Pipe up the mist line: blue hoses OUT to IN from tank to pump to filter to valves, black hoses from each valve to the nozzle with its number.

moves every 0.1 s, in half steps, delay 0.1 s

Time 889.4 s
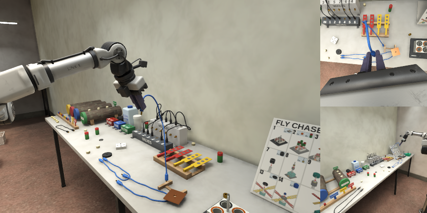C512 R481540443534585541577500437013e388517369

R500432500522528479500e455486479
R500418498520526480500e458472487
R498402500512518484500
R498400500507510493500
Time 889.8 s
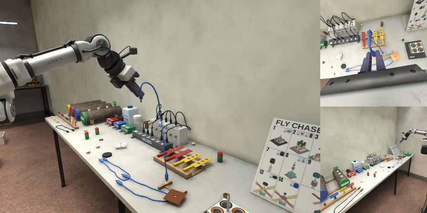C512 R481526443553573544564500423013e380512366

R500412500504504498500e504462518
R502434500
R500462500
hold
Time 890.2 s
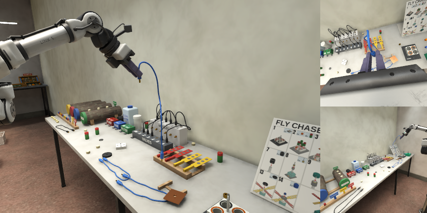C512 R481510443555571544562500421013e381506369

hold
hold
hold
hold
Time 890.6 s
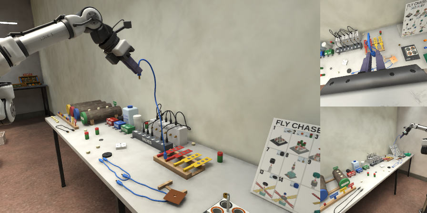C512 R481509443555571544562500421013e381506369

hold
hold
hold
hold
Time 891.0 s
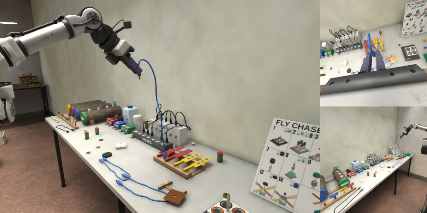C512 R481509443555571544562500421013e381506369

hold
hold
hold
hold
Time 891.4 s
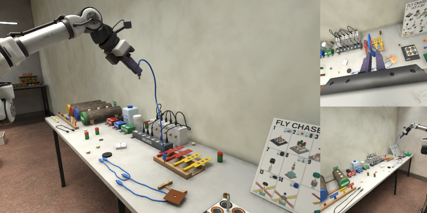C512 R481509443555571544562500421013e381506369

hold
hold
hold
hold
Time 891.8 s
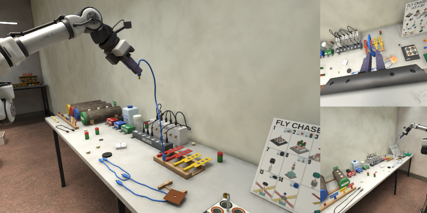C512 R481509443555571544562500421013e381506369

hold
hold
hold
hold
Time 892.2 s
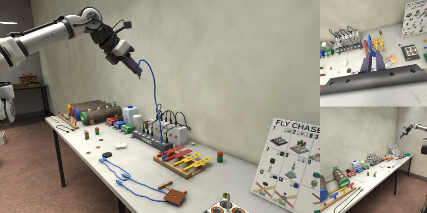C512 R481509443555571544562500421013e381506369

hold
hold
hold
hold
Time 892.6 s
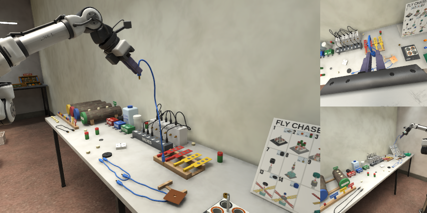C512 R481509443555571544562500421013e381506369

hold
hold
hold
hold
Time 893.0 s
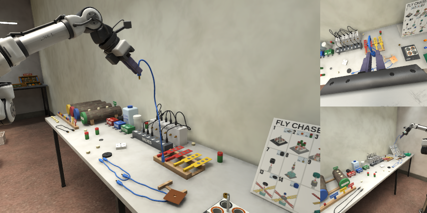C512 R481509443555571544562500421013e381506369

hold
hold
hold
hold
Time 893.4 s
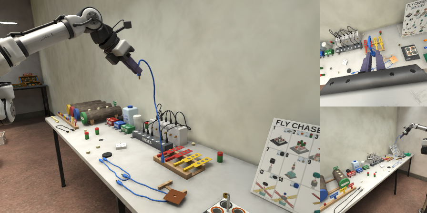C512 R481509443555571544562500421013e381506369

B501503500
B502508500
B503513500
B503518500
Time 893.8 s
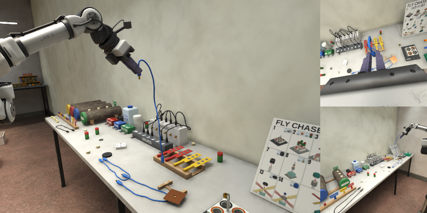C512 R480509444555571544562501421013e380506372

B504522500
B504526500
B505529500
B506533500
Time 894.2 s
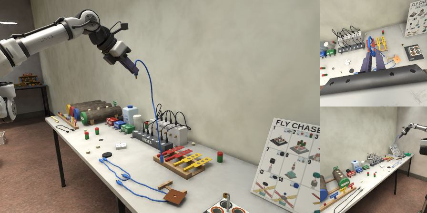C512 R476509453555571544562500421013e375506381

B507536500
B507539500
B507541500
B507543500
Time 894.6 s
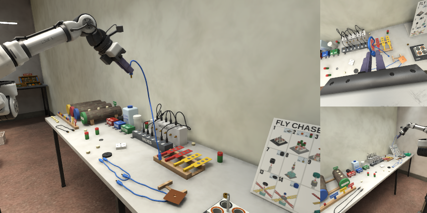C512 R469509466555571544562500421013e368506395

B508545500
B508546500
B509547500
B509547500
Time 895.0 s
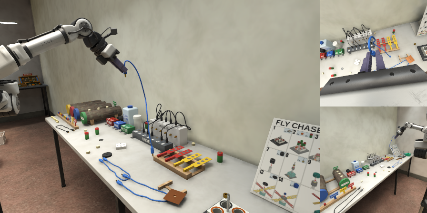C512 R460509482555571544562500421013e359506411

B509547500
B508547500
B508546500
B508545500
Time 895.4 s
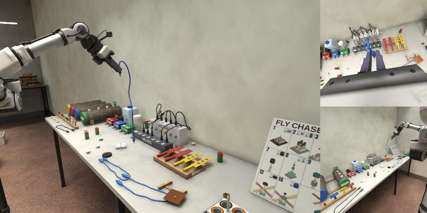C512 R451509499555571544562500421013e350506428

B508543500
B507541500
B506538499
B506535499
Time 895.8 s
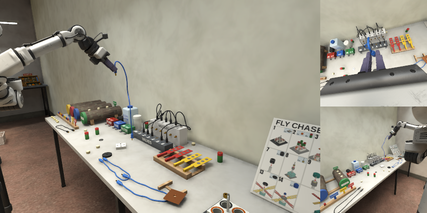C512 R442509515555571544562500421013e342506443

B506531500
B505528500
B504524500
B504521500
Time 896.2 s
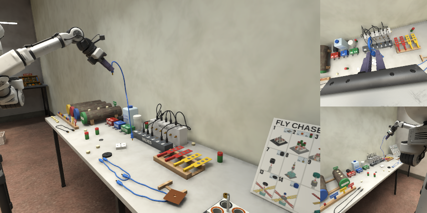C512 R437509526555571544562500421013e336506453

B503516500
B502512500
B501507500
hold
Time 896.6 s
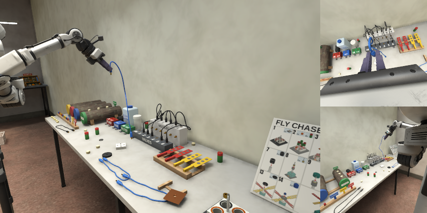C512 R433509531556571544562500421013e334506458

hold
hold
hold
hold
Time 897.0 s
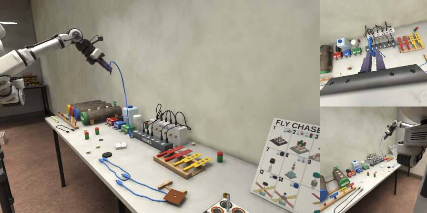C512 R433509531555571544562500421013e334506458

hold
R498500502
R484500514
R465502532500502500500e493504495
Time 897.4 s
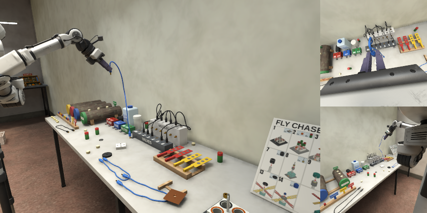C512 R433509532555571544562500421013e334506458

R445502549500508500500e491502495
R433504562500512500500e496502496
R425502567500516500500e500496502
R425502569500518500500e513498507
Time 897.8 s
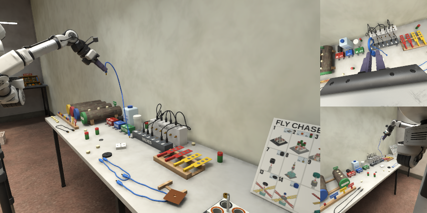C512 R422510542558571540557500418013e332506457

R425502569500520500500e524496515
R425504569500520500500e531492523
R425504569500520500500e540488530
R425502569500520502500e549484539
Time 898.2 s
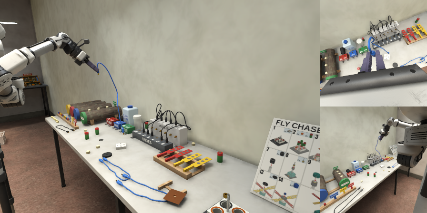C512 R406510556564571531545500410013e338505461

R425502569500520502500e564488551
R425504569500520500500e576492566
R427504567500518500500e573486574
R431504562500514500500e566484579
